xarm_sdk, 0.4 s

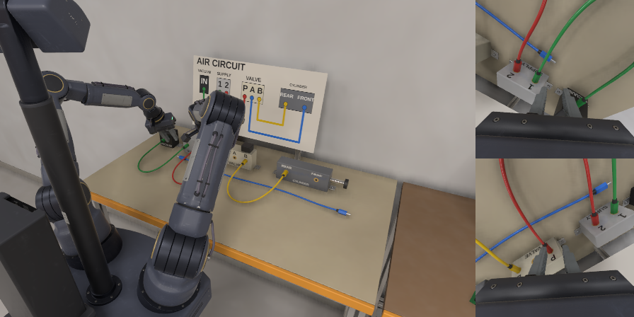R 589 34 91, 44 9 -90, 37 89 27, 28. L 591 245 83, 42 -10 -90, -35 90 -27, 28. Base. Camera -334 -563 728, 75 40 -53, 47 -89 -1
right.set_servo_cartesian([589.1, 33.6, 91.0, 163.0, 20.6, 151.2])
right.set_gripper_position(220)
left.set_servo_cartesian([591.0, 244.7, 83.5, -163.5, 20.2, -153.0])
left.set_gripper_position(220)
base.move(0.0, 0.0, 0.0)

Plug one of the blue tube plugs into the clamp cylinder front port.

right.set_servo_cartesian([581.3, -69.2, 90.0, 166.4, 20.3, 139.1])
left.set_servo_cartesian([583.3, 182.0, 78.3, -166.9, 20.0, -141.3])
base.move(0.1, 0.0, 0.0)
